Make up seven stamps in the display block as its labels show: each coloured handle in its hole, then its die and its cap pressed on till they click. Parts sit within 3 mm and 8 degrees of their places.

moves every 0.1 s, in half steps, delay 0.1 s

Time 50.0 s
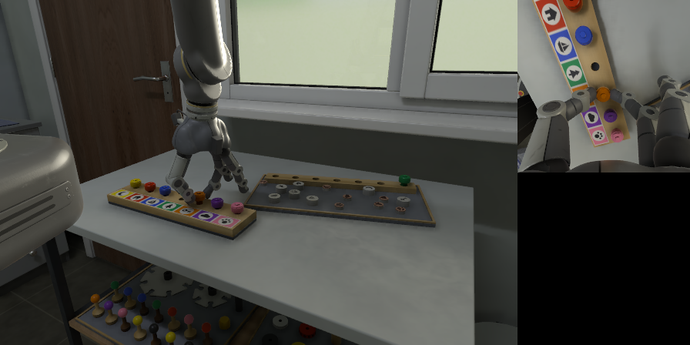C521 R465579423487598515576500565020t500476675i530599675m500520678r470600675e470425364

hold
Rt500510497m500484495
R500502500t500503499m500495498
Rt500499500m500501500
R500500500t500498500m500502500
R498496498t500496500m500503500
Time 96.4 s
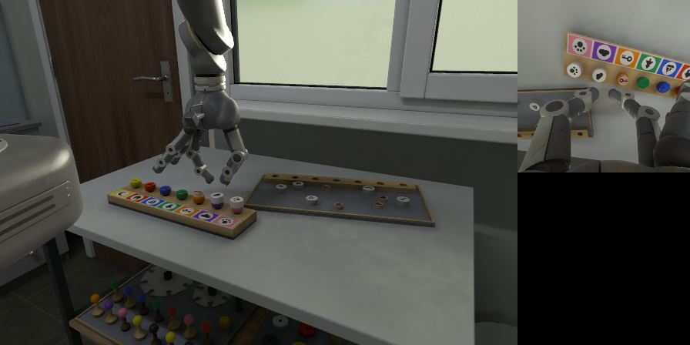C521 R481568424500600500405500533015t500480676i530625657m500518678r470624657e468422362

R613504500
R612506502
R610508504
R610508504
R610508502
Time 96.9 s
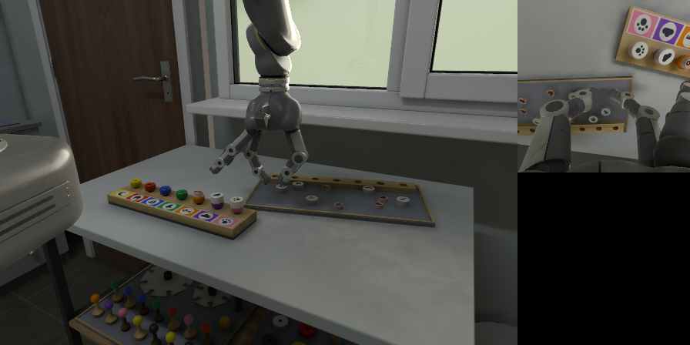C521 R512569424500600500405500533015t500480676i530625657m500518678r470624657e483431360

R610508502
R612510502
R612510502
R610510502
R610510502
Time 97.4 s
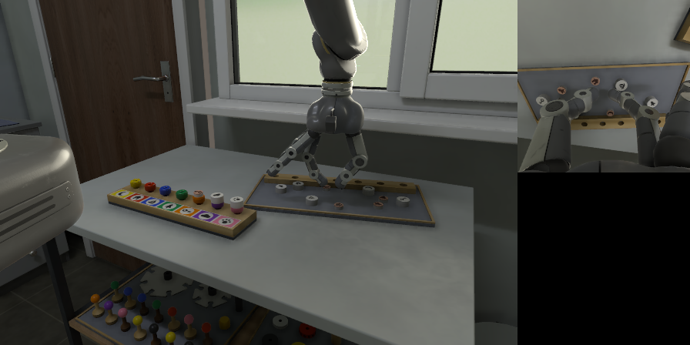C521 R543572425499600500405499533015t500480676i530625657m500518678r470624657e496445360

R610512502
R610512502
R606514502
R590512502
R568512503
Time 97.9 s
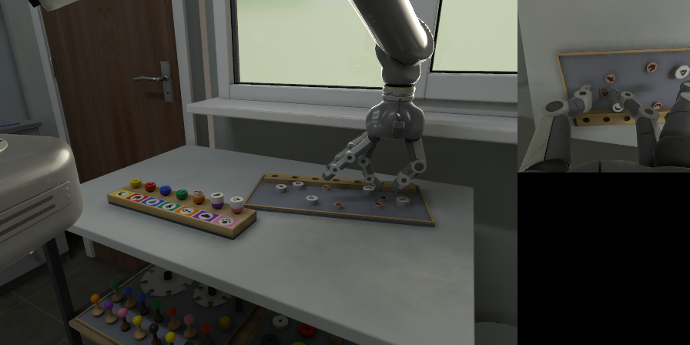C521 R572575425499600500406499533015t500480676i530625657m500518678r470624657e506467363

R538512504
R512514501
hold
hold
hold
